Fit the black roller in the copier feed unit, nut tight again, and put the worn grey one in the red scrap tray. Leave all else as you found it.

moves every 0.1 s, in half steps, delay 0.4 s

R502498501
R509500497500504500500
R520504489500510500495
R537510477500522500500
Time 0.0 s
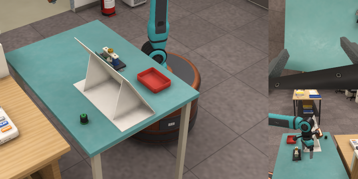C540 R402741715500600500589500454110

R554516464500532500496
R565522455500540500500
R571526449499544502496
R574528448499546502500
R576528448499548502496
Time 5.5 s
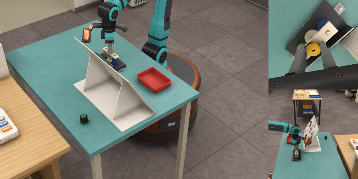C540 R466786671500600500515500401029

R502496501500376500500
R502496501500376500500
R502494501500374500500
R502494501500374500500
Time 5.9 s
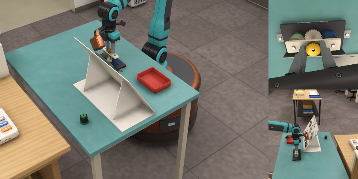C540 R466785671500600500580500440029

R502494501500374500500
R502494501500376500500
R502494501500376500500
R502494501500376500500
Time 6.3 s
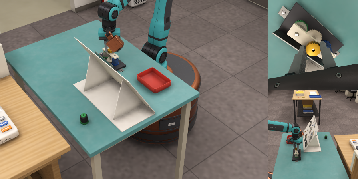C540 R466785671500600500599500512029

R502494501500374500500
R502494501500374500500
R502492501500374500500
R502492501500376500500
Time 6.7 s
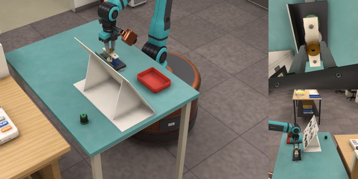C540 R466785671500600500570500572029

R502492501500382500500
R502492501500418500500
R502492501500458500500
hold
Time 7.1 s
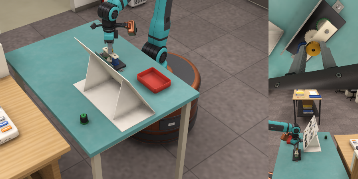C540 R466785671500600500500500600029

hold
hold
R502498501
hold
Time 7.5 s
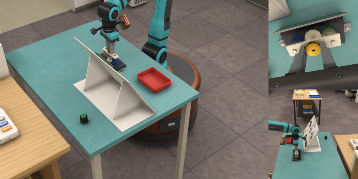C540 R466785671500600500441500581029

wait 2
R502496501500504500510
R502494501500514500509
R502492501500552500500
R502496501500592500500
R502498501500620500500
R502500501500630500500
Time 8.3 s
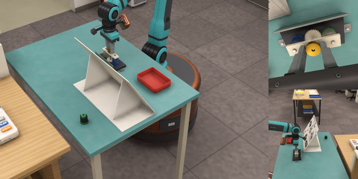C540 R466785671500600500440500580038

R501498503498632499500
R501498503498632499500
R501498503497630501500
R502498501500630500500
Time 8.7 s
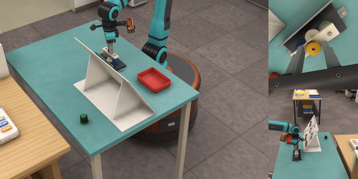C540 R466785671500600501490499600038

R502498501500630500500
R500498500500632500500
R500500500500632500500
R502500501499632502500
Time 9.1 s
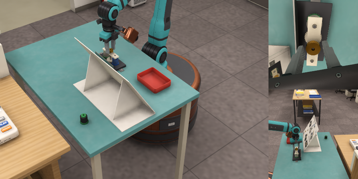C540 R466785671500600500565500576038

R502498501499630502500
R501498503499630502500
R501498503500630500500
R502500501500632500500
